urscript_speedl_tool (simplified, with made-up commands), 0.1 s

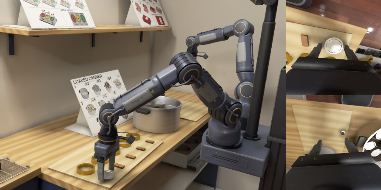R 311 381 1937, 0 100 0, -33 0 -94, 76. L -95 583 1072, 0 100 0, -35 0 -94, 76. Base. Camera 613, 2 25 97, 100 -7 0

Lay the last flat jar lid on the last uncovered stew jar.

right: speedl(in_tool([0.000, 0.000, 0.000, 0.00, 0.00, 0.00]), a=5)
right: rq_move(80)
left: speedl(in_tool([0.000, 0.000, 0.000, 0.00, 0.00, 0.00]), a=5)
left: rq_move(135)
set_base([0.000, 0.000, 0.00])
